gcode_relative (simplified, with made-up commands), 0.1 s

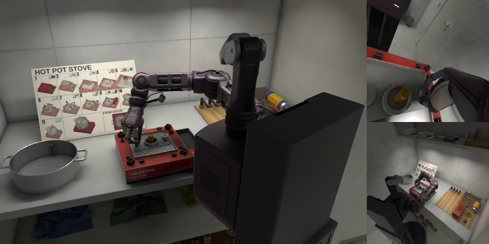R 472 36 89, -1 0 -100, -57 82 1, 14, tips 15 27 104, 22 54 105, 0 52 104, -8 33 51, -18 33 46. Base. Camera -339 466 643, 69 -54 -47, -62 -79 1

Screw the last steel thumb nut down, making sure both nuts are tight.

G91 G1 X0.0 Y0.0 Z0.0 A0.0 B0.0 C0.0 S0.6
M100 (thumb) -0.9 -2.7 2.9
M100 (index) 0.3 1.8 0.9
M100 (middle) -0.2 0.8 1.0
M100 (ring) 0.1 -0.2 -1.2
M100 (little) -0.2 1.2 -1.8
